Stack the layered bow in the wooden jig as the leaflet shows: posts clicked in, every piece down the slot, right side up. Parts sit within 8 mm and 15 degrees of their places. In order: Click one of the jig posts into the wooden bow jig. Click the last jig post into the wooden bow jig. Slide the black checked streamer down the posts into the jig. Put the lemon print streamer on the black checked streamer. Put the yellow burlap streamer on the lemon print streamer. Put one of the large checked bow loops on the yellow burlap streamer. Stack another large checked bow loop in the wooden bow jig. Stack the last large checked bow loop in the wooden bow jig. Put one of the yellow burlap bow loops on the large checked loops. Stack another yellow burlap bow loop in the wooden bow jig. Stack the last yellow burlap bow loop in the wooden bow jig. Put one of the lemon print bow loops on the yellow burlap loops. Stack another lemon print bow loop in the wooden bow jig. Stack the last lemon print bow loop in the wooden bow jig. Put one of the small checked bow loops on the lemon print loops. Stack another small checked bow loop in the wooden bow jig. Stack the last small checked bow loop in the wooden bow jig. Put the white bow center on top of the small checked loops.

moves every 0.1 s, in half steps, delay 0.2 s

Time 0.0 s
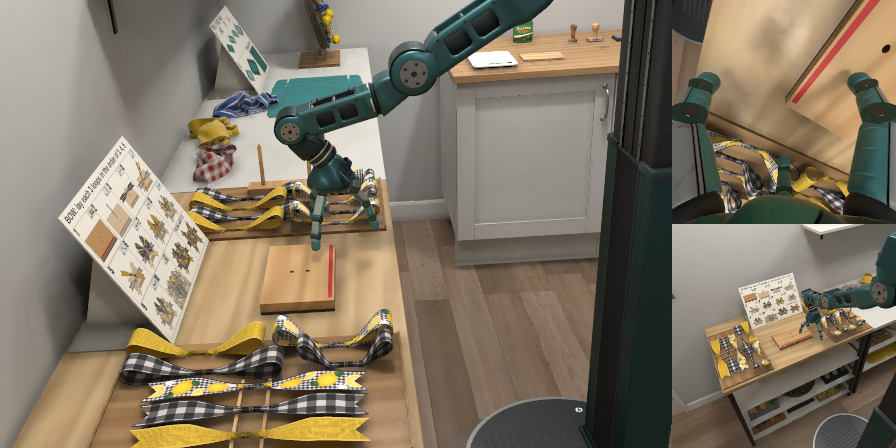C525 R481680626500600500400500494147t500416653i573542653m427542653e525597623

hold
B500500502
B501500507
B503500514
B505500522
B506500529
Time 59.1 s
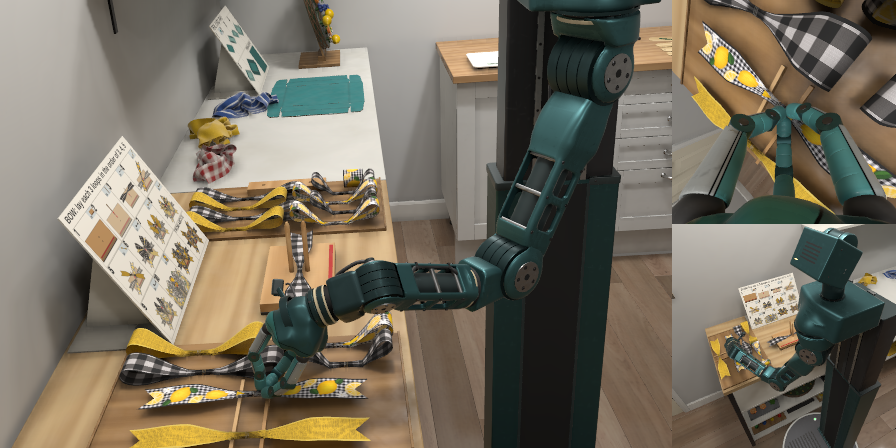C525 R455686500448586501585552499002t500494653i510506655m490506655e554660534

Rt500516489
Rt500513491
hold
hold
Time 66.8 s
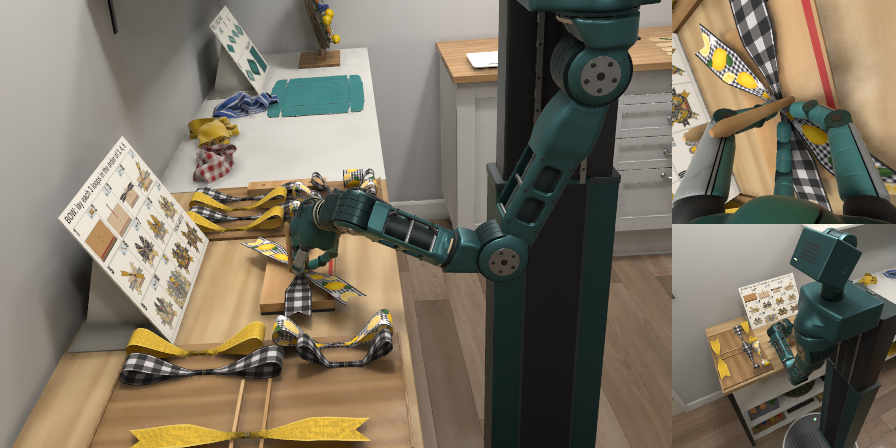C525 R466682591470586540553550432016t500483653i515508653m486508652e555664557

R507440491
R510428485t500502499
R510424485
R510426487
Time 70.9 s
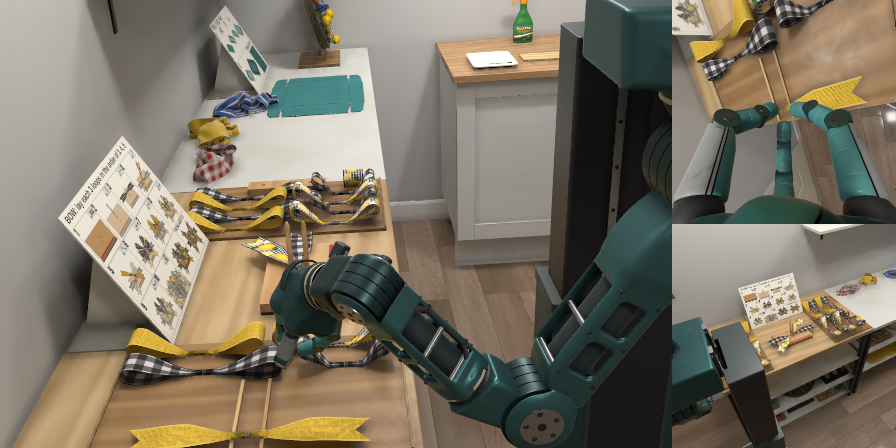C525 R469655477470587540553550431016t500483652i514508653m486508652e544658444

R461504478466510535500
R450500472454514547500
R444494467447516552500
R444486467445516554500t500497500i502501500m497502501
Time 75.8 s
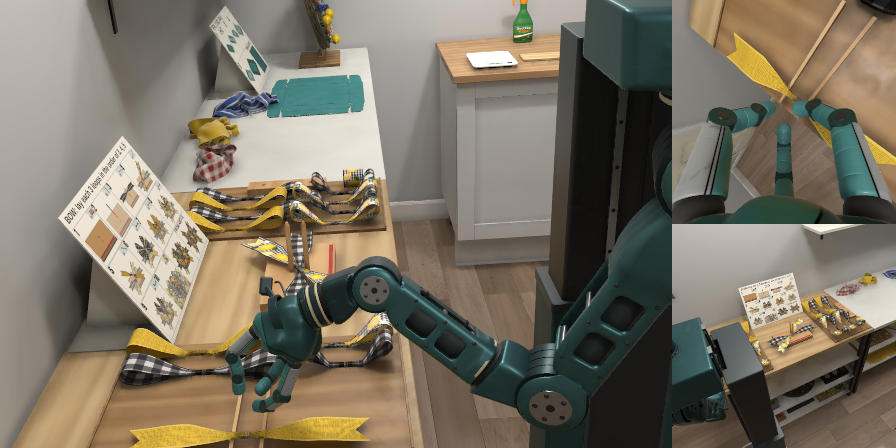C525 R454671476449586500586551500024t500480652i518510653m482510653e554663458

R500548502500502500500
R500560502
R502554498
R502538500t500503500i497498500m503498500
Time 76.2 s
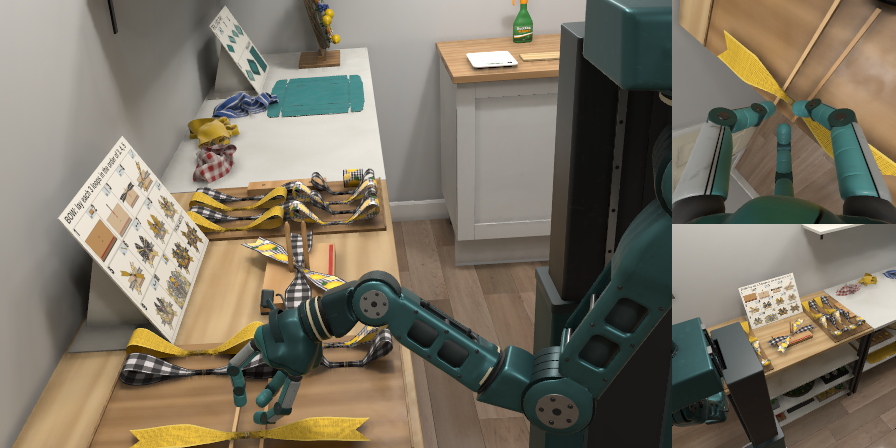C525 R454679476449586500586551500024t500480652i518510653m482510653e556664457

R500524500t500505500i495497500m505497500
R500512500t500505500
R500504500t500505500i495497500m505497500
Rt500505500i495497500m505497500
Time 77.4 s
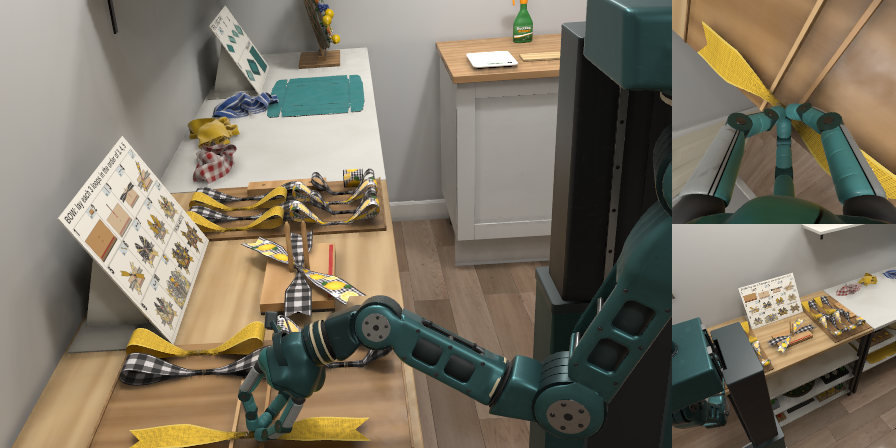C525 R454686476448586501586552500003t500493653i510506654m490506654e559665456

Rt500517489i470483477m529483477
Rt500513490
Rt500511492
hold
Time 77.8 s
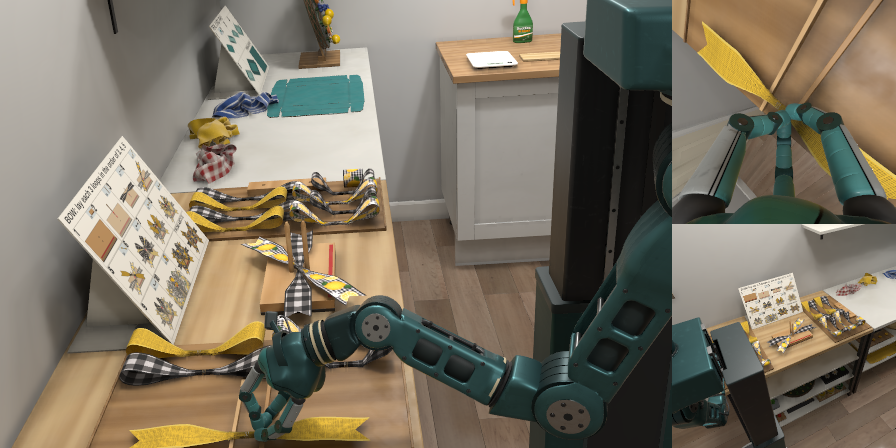C525 R454686476448586501586552500000t500501647i510506654m490506654e559665456

hold
R500496500
R500490500
R498476500
R500464500
R500458500
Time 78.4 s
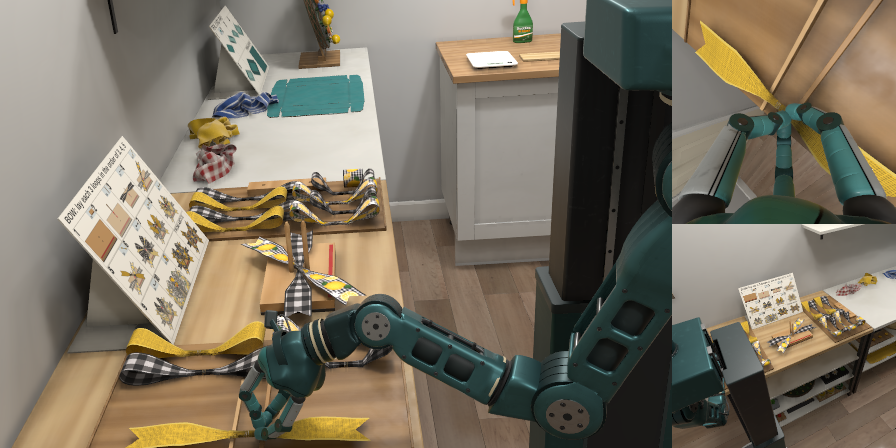C525 R454685476449586500586551500000t500501647i510506654m490506654e559665456

R500458500
R500456500
R500454500
R500456500
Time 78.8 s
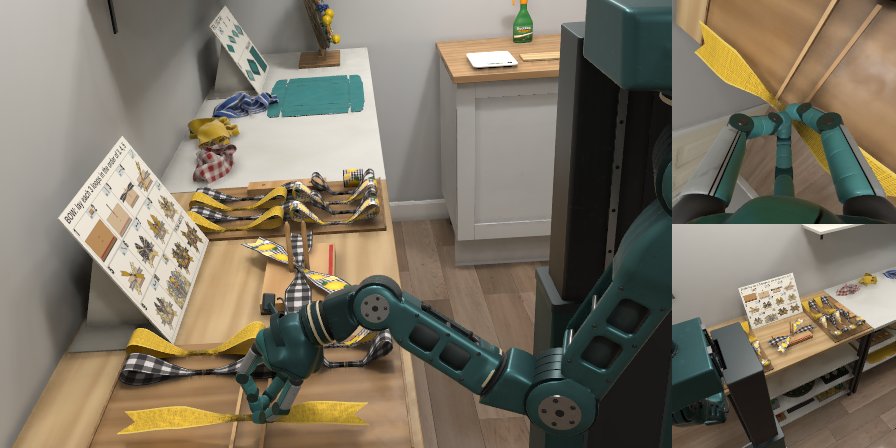C525 R454677476448586501586552500000t500501647i510506654m490506654e557664457

R500456500
R500456500
R500456500
R500456500
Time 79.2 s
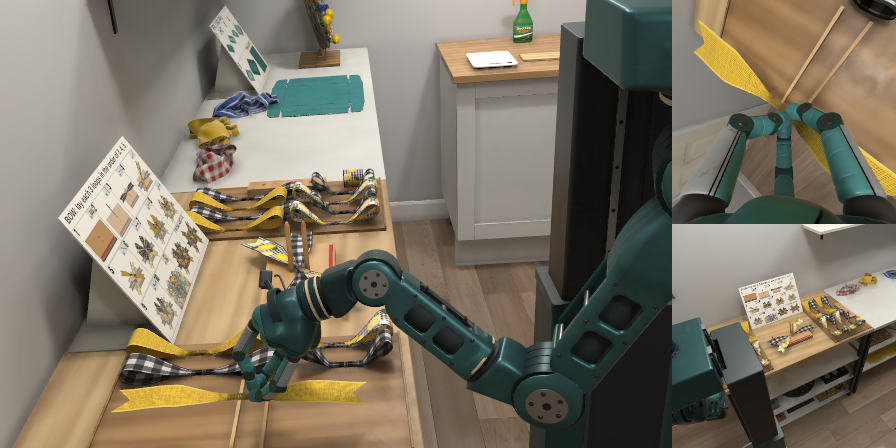C525 R454668476448586500586552500000t500501647i510506654m490506654e553662458

R500456500
R500456500
R500460500
R500470500
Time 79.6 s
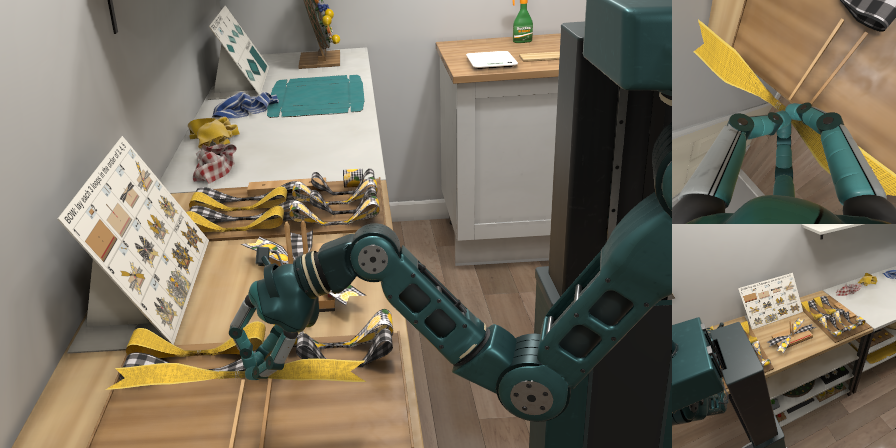C525 R454658476448586501586552500000t500501647i510506654m490506654e548659460

R500482500
R500492500
hold
hold
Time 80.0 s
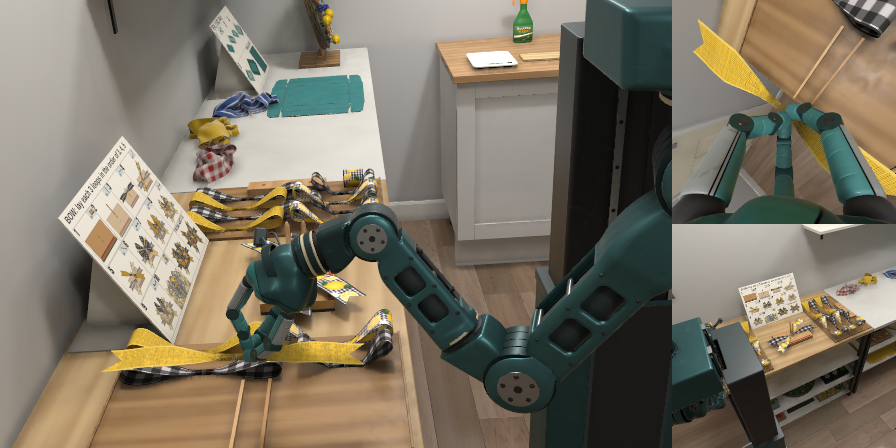C525 R454652476448586501586552500000t500501647i510506654m490506654e545657461

hold
B499500500
B495500500
B490500500
B484500500
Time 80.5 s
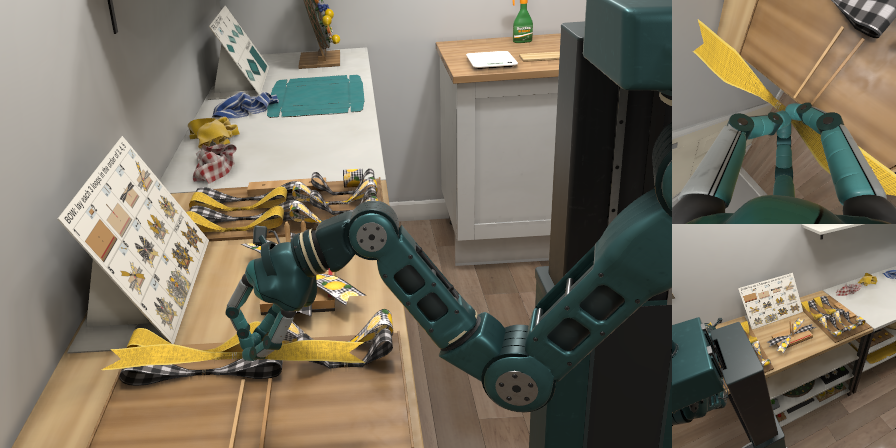C525 R454651476449586501586551500000t500501647i510506654m490506654e544657461

B479500500
B474500500
B469500500
B463500500
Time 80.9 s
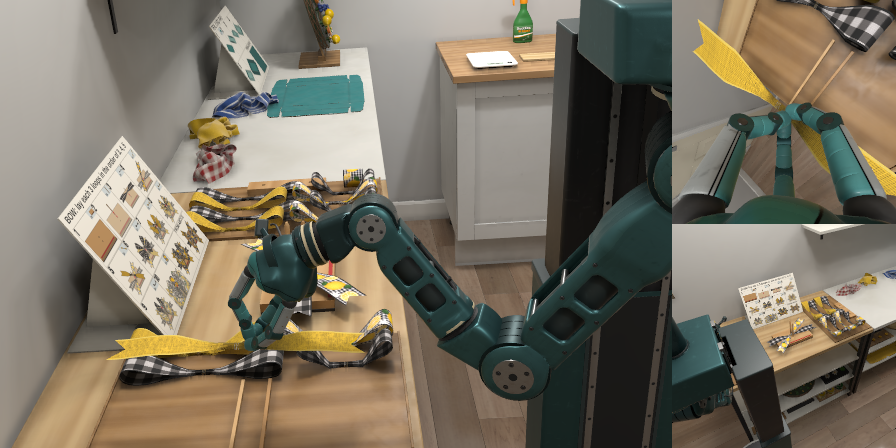C525 R454651484449586501586551500000t500501647i510506654m490506654e544657467

B459500500
B454500500
B450500500
B446500500
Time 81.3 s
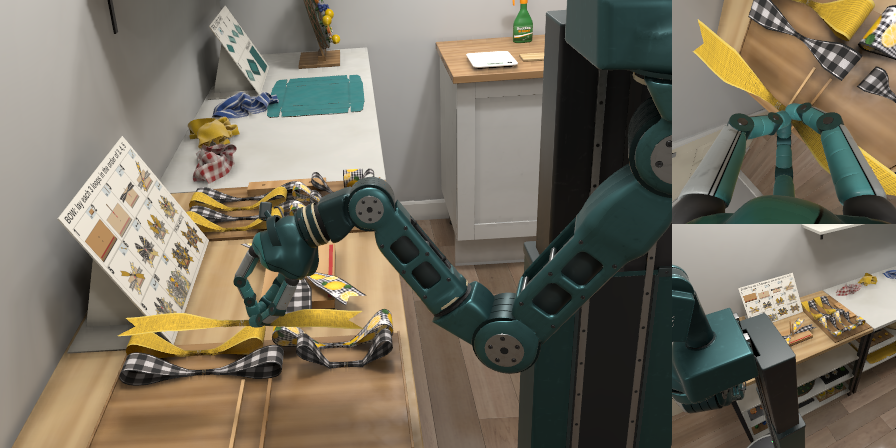C525 R454651499449586501586551500000t500501647i510506654m490506654e544657482

B443500500
B439500500
B435500500
B432500500
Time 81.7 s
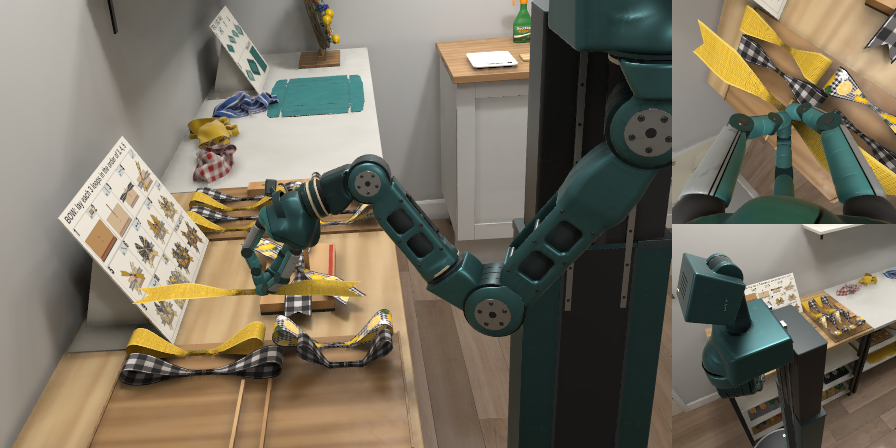C525 R455651523449586501586551500000t500501647i510506654m490506654e545657505

B430500499
B428500499
B427500500
B426500500
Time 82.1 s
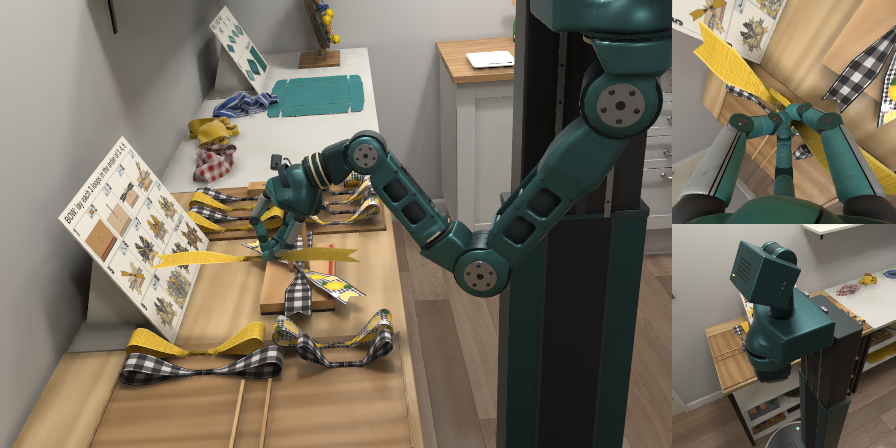C525 R455651552449586501586551500000t500501647i510506654m490506654e545657533

B424500500
B423500500
B424500500
B424500500
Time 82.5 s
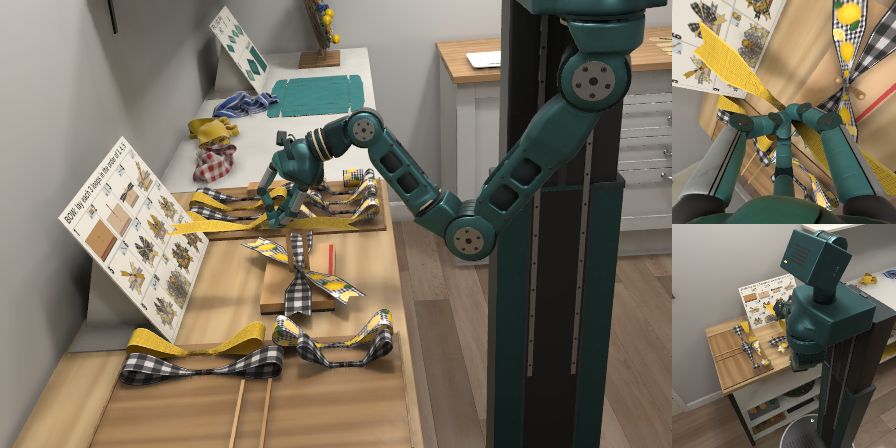C525 R455651584449586501586551500000t500501647i510506654m490506654e545657565

B424500500
B425500500
B427500500
B428500500
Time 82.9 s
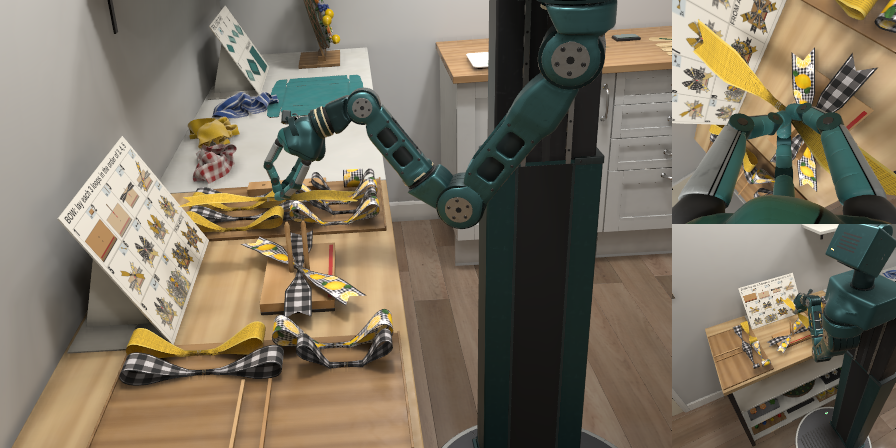C525 R455651617449586501586551500000t500501647i510506654m490506654e545657597

B431500500
B434500500
B437500500
B439500499
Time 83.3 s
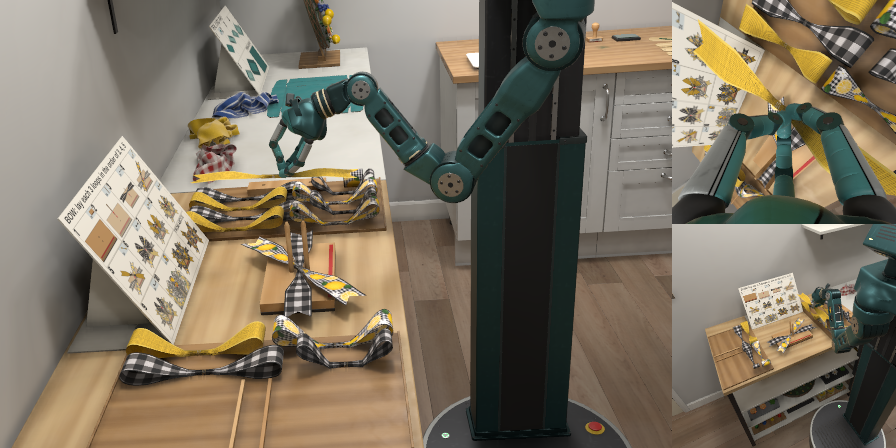C525 R455651647449586500586551499000t500501647i510506654m490506654e545657628

B443500499
B447500500
B451500500
B454500500
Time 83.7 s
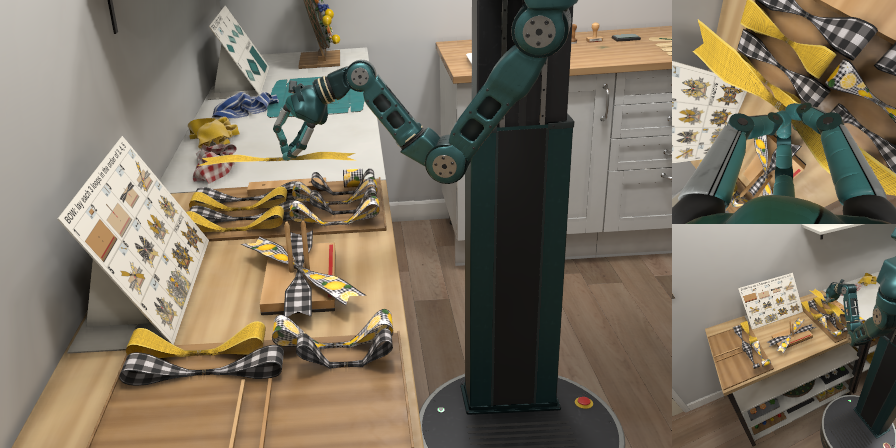C525 R455651672449586500586551499000t500501647i510506654m490506654e545657654

B459500500
B465500500
B470500500
B474500500
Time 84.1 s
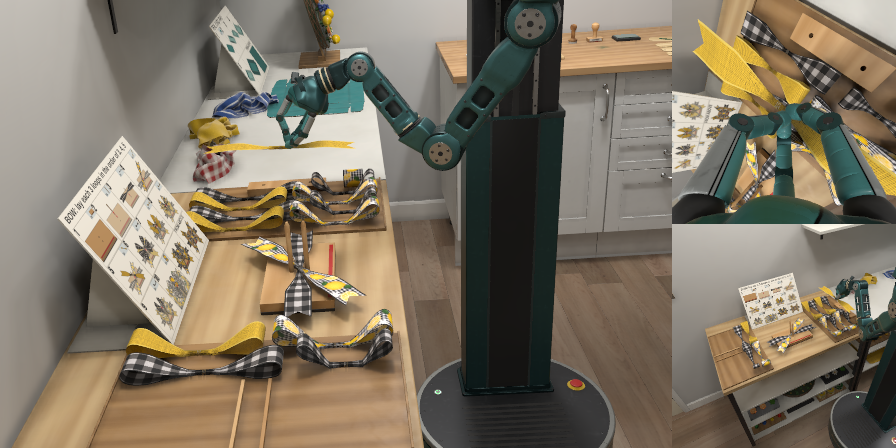C525 R456651691449586500586551499000t500501647i510506654m490506654e546657674

B479500500
B485500500
B491500500
hold
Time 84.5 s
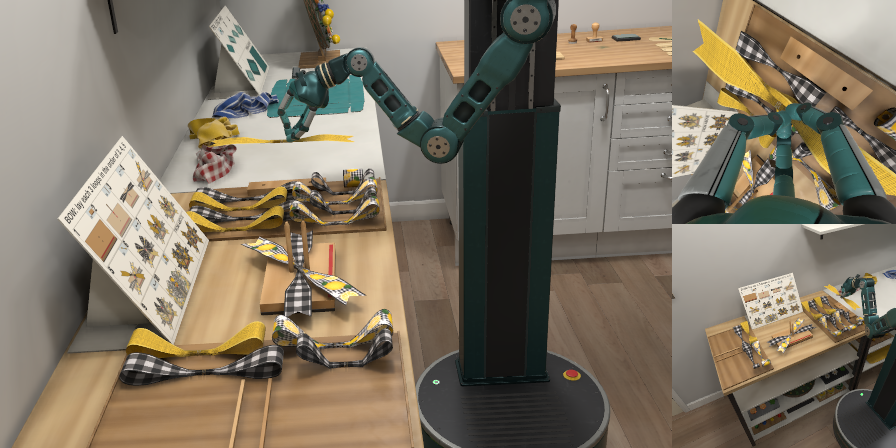C525 R456651701449586500586551499000t500501647i510506654m490506654e546657685

hold
hold
hold
hold
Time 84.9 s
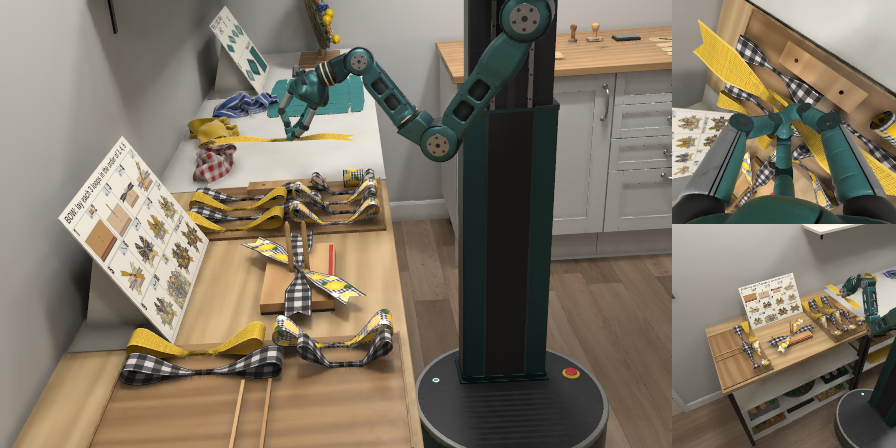C525 R456651703449586501586551499000t500501647i510506654m490506654e546657688

R496500487500496500500
R491500466500490500500
R486500437500484500500
R481502414500478500500
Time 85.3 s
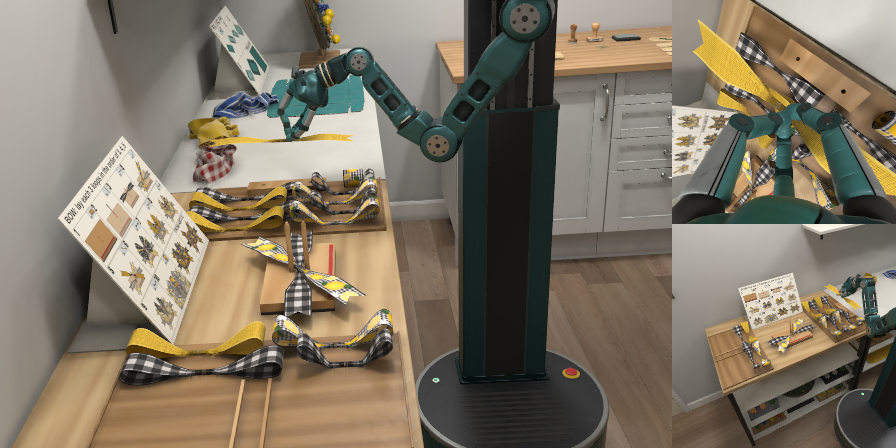C525 R455652701449586500586551501000t500501647i510506654m490506654e546657687

R481502404500474500500
R485502401500474500500
R490502397500474500500
R494500396500474500500
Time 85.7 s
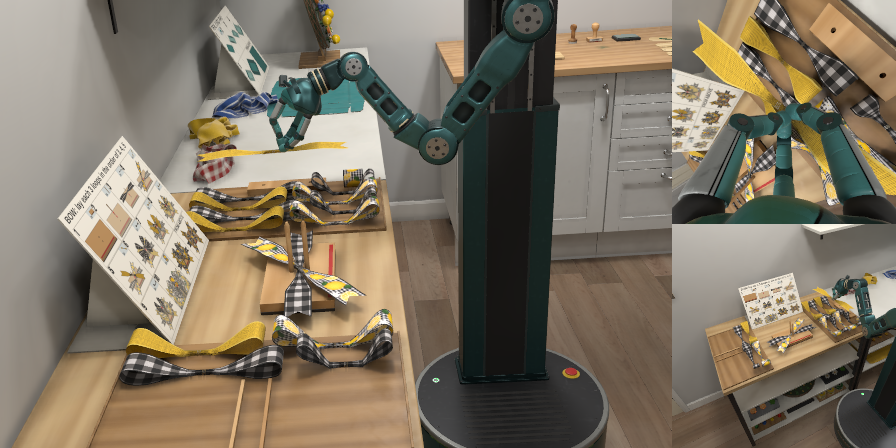C525 R451652683449586492585551515000t500501647i510506654m490506654e544656682

R498500396498474500500
R502502397498474500500
R506502398498474500500
R510502398500474500500
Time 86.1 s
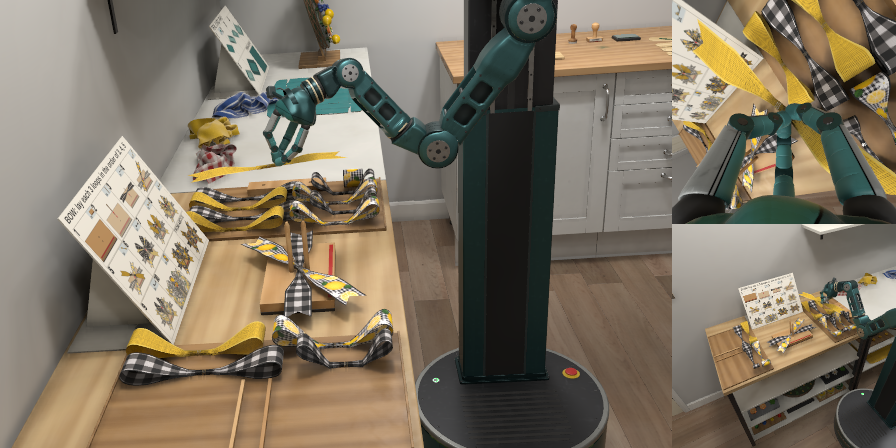C525 R451652660452586482580551531000t500501647i510506654m490506654e542656675

R514500399500474500500
R518500400498474500500
R522500400498474500500
R524500400498474500500
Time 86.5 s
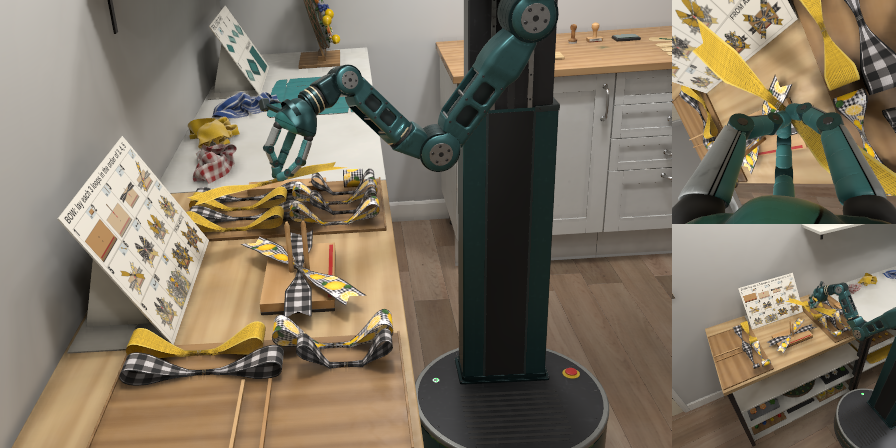C525 R453653638457586473573551545000t500501647i510506654m490506654e541655668

R530500401498474500500
R533502404498474500500
R534500410498476500500
R535500418498478500500
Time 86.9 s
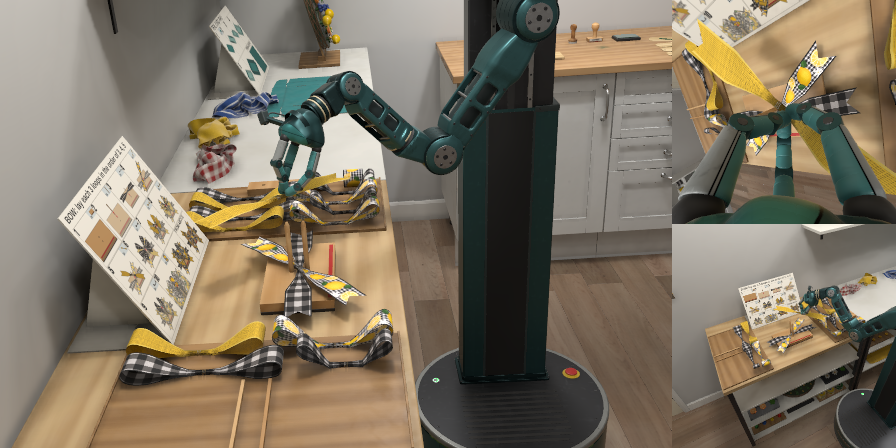C525 R459653617463586465563551558000t500501647i510506654m490506654e541654661

R527500442498484500500
R517500466500490502500
R508498487
R503500496500498500500
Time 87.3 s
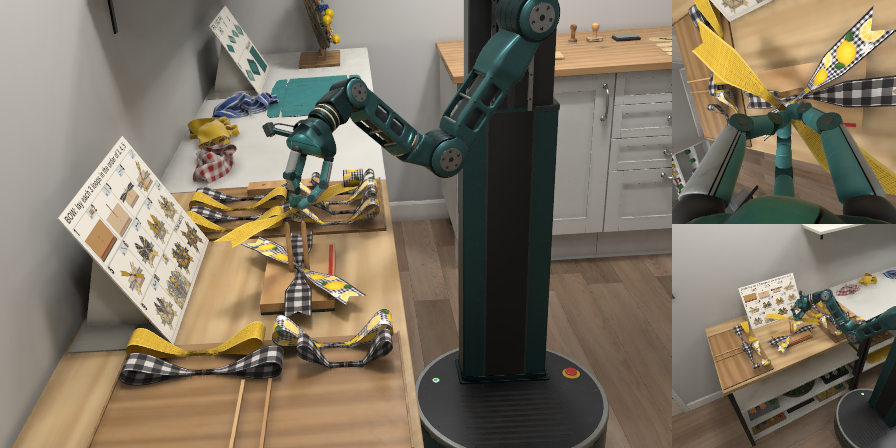C525 R465653602468586460555551566000t500501647i510506654m490506654e542654655

R500500500
hold
R500500500
R500504498
